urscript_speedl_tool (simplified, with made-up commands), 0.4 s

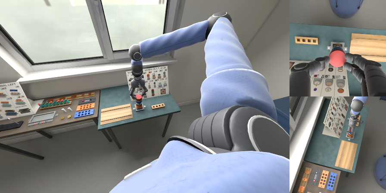R -54 585 571, -2 100 1, -97 -1 -26, 41, tips 0 -34 176, 15 30 177, -15 29 177. Head -35 46. Camera 758, 0 72 69, 100 0 0

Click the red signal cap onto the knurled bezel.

speedl(in_tool([0.002, 0.000, 0.001, 0.00, 0.00, 0.00]), a=5)
rq_move(166)
set_thumb([0.000, -0.022, 0.002])
set_index([0.000, 0.023, 0.001])
set_middle([0.000, 0.025, 0.001])
set_head([0.00, 0.00])
